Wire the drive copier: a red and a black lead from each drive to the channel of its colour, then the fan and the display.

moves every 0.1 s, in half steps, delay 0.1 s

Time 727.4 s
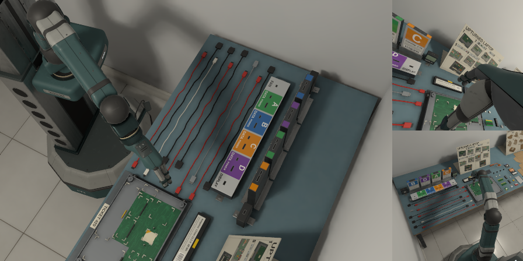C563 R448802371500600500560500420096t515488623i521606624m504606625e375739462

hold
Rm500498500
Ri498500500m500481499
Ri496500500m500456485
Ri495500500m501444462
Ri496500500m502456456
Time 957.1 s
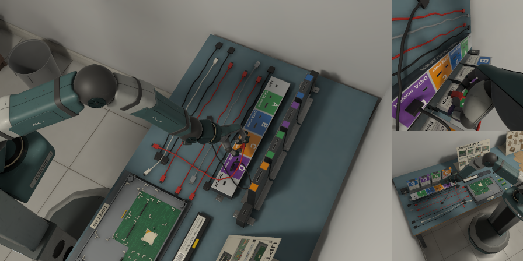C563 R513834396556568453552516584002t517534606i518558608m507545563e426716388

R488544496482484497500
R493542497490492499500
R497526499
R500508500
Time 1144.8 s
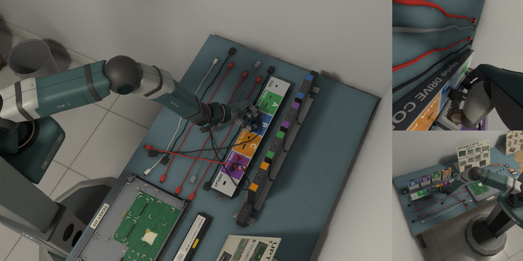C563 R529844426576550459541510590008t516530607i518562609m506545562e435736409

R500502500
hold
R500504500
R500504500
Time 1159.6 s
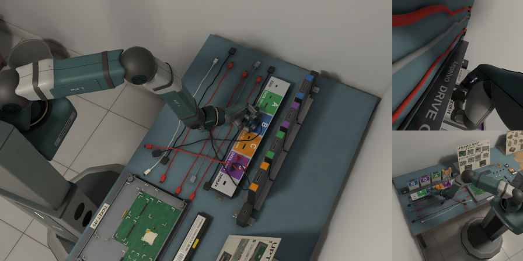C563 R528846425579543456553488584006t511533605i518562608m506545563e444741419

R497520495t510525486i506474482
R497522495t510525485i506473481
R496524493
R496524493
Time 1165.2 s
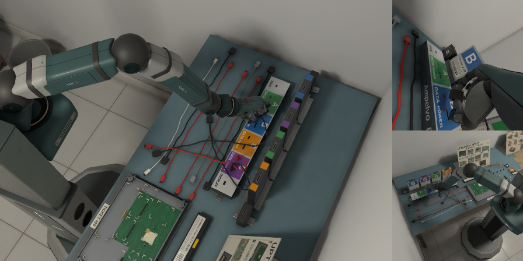C563 R529843431532594492591472530007t513532606i519563610m506545562e442725417

R503500501528524511500
R502500499527524514500
R502500499526524512500
R502500499526524512500
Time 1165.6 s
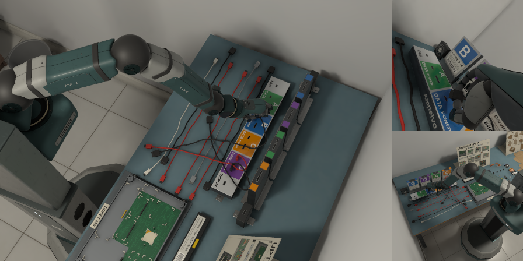C563 R529843432523597507597477508007t513532606i519563610m506545562e442725416

R504498500526526512500
R506498499526526512500
R503500498525526510500
R502500496525526510500
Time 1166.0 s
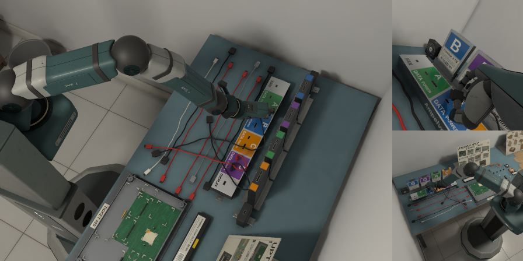C563 R530843433517596522598486485007t513532606i519563610m506545562e442725415

R504502495525526510500
R504508495523526511500
R503520498520522509500
R502536499
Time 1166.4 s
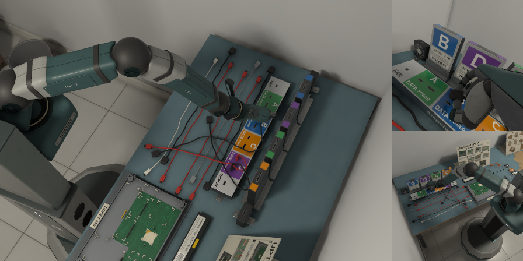C563 R530844432515592536594498465007t513532606i519563610m506545562e443727415

R502536499
R499520498500500500500
hold
hold
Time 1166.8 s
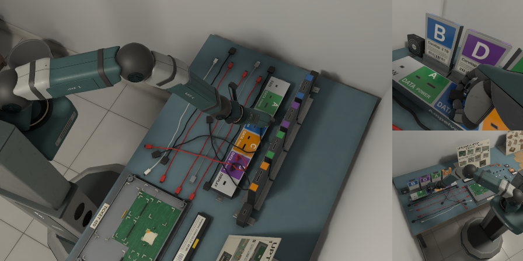C563 R531849432515591538593500462007t513532606i519563610m506545562e443731415

hold
Rt501505498i500493497
R500502500t500501500i500499500
Rt500498500i500502500
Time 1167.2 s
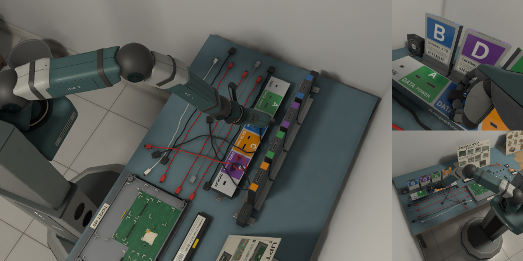C563 R531849432515591538593500462007t513532606i519563610m506545562e443731415

Rt499495502i500504500
Rt500492500i499508499m500499502
Rt502491501i499507498m500499506
Rt503491501i498504498
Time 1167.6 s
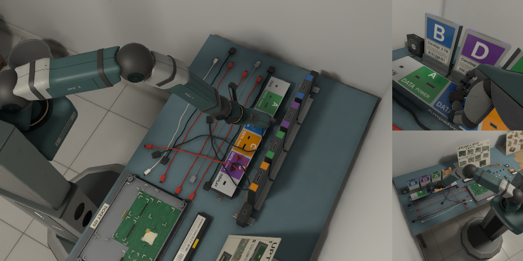C563 R531849432515591538593500462017t513526606i519570609m506544564e443731415

Rt504493501i498500499m500500506
Rt504495501i499498500m500500506
Rt503497500m500500505
Rt501501500i500499500m500499504
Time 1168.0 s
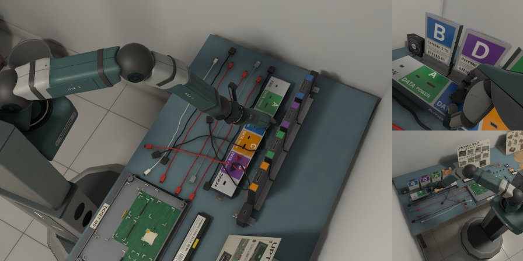C563 R531850432515591538593500462023t518519607i517570608m506544572e443732415

Rt499504500
Rt499505500
Rt498501499i500498499
Rt499503499i501495499m500500498
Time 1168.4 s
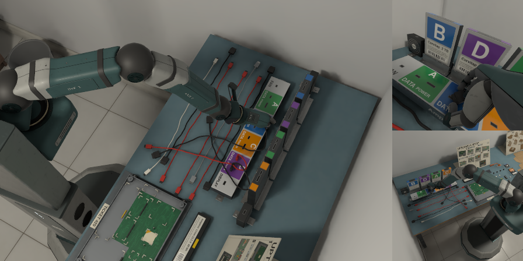C563 R531850432515591538593500462018t518523607i517570608m506543574e443732415

Rm500500497
Rt500504499i501496499m500500497
Rt500502500i500499500m500500497
Ri500499500m500500497
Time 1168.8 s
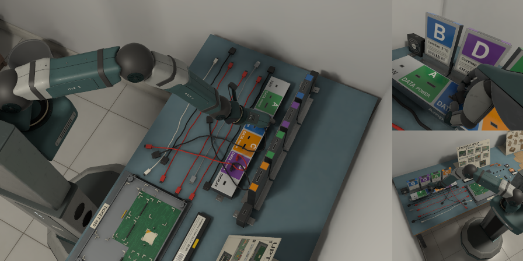C563 R531850432515591538593500462014t517525606i518565607m507543571e443732415

Rt500501500i500499500m500500497
R500498500t500501500
R499484498i499500500m500500501
R497470492t500499501i499503501m500500504
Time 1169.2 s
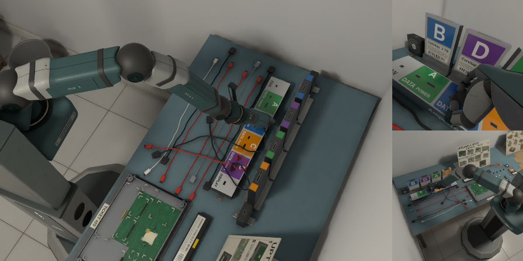C563 R531848432515591538593500462012t517526606i518564607m507543568e443730415

R498464485500502500500t500498501i499505501m500500506
R498468482
R498482489i500503500
hold
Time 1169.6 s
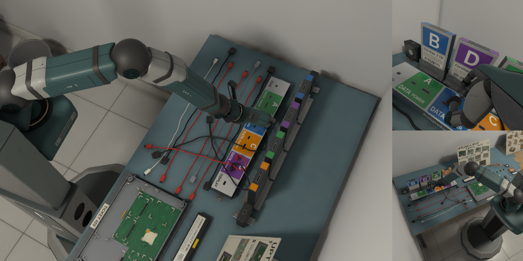C563 R530842429516591537592500461017t517524607i517569608m507543574e442725413

hold
hold
R500500500490488499500t500499500i500501500
R499500503480478498500
R499500506478474499500
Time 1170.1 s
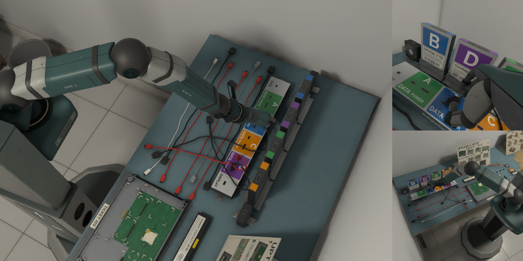C563 R530842429514593533594497466018t517524607i517570608m507543574e442724413

R499500506477474500500
R499500506477474500500
R500500504477474498500
R500500504477474498500
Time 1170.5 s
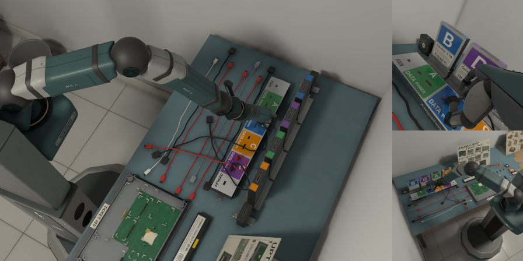C563 R530843430510598520599493486018t517523607i517571608m507543574e442724414

R499498503478474499500
R499498503478474499500
R499498503478474499500
R499500503478474499500
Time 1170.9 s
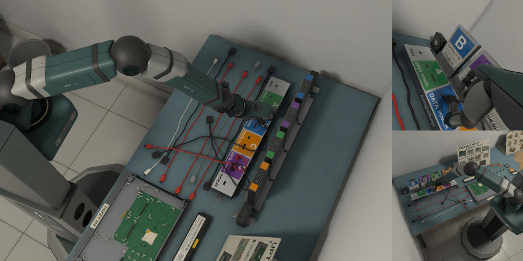C563 R530843430508600505599491507018t517523607i517571608m507543574e442724415

R501498502478474499500
R501498502477474498500
R502496503477474498500
R502496503478474499500
